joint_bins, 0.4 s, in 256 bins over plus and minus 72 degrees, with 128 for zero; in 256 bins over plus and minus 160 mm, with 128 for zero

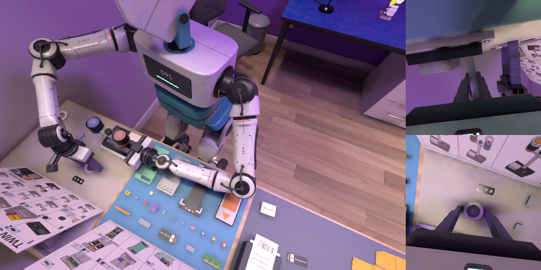R joints 96 31 -110 86 -83 74 34, 513 -167 13, 0 0 -100, 32 -95 0, 73. L joints 47 34 -84 109 -33 6 -97, 382 -140 85, 15 -98 -8, 99 15 0, 20. Torso joints 303. Base. Camera 495 387 826, -41 -27 -87, -58 81 2

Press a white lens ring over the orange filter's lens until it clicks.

128 128 128 128 128 128 128 92 128 128 128 128 128 128 128 29 128 128 128 128
